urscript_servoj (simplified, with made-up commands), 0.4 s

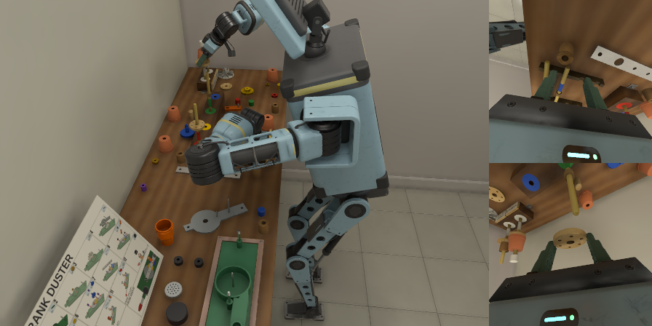R joints 135 69 -109 120 68 -77 69, 513 -368 1102, 56 -16 -82, 26 97 -1, 59. L joints 102 24 -105 135 65 -67 30, 266 10 913, 2 -29 -96, 100 8 0, 51. Torso joints 468. Base. Camera 134 1165 1877, 10 -75 -65, -99 -12 -2
right: servoj([2.3522, 1.2013, -1.8954, 2.0975, 1.1899, -1.3372, 1.1980])
right: rq_move(119)
left: servoj([1.7872, 0.4129, -1.8359, 2.3569, 1.1311, -1.1678, 0.5291])
left: rq_move(136)
set_torso([0.468])
set_base([0.000, 0.000, 0.0000])

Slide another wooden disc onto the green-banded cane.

right: servoj([2.3649, 1.1937, -1.8694, 2.1953, 1.2125, -1.3793, 1.2544])
right: rq_move(128)
left: servoj([1.7736, 0.3971, -1.9028, 2.3745, 1.0845, -1.1581, 0.4955])
set_torso([0.466])
